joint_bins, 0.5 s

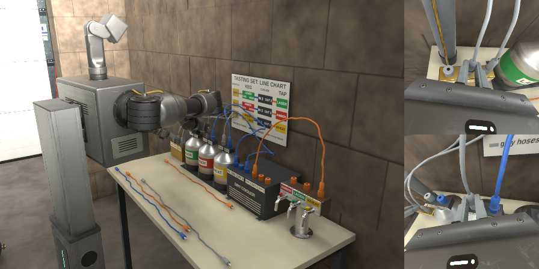R joints 85 -9 -107 71 -40 -53 142, 681 121 261, 85 19 -49, 22 -98 -1, 15. L joints 60 52 -94 62 1 10 79, 715 438 141, 79 -36 -50, -41 -91 0, 15. Torso joints 852. Base. Camera -467 -1131 785, 63 71 -30, 74 -67 -2

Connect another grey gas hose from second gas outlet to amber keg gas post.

132 131 140 138 112 122 133 1 134 138 129 148 122 118 128 0 128 128 128 128
